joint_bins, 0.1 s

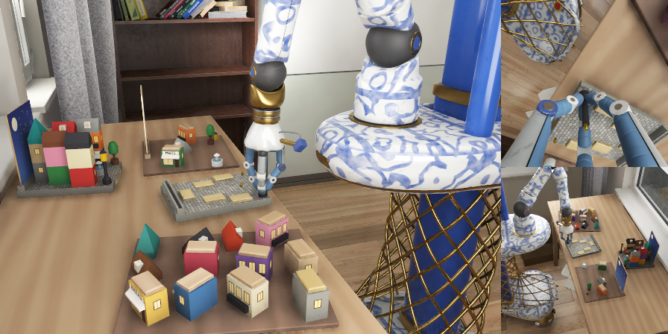R joints -29 38 -35 143 85 20 -89, 342 -20 46, 4 -1 -100, 99 10 4, 6, tips 0 -10 148, 10 5 149, -9 5 147. Torso joints 530. Base. Camera 617 835 447, -26 -89 -37, -96 28 -1

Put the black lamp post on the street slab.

128 128 128 128 129 128 127 48 128 127 127 128 128 128 128 128 128 128 128 128 128
